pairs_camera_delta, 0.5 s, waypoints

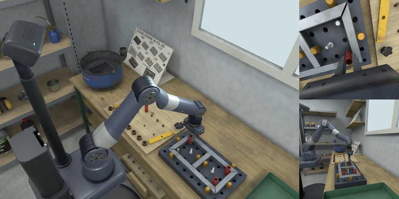R 231 210 1348, -1 73 68, -63 -53 56, 20. Base. Camera 1169, 1 -73 -68

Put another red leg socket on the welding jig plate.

position x=+0 y=+1 z=+2 rotation rx=+0.0 ry=+0.0 rz=+0.0 grip=+15 | base forward=+0 left=+0 turn_left=+0.0
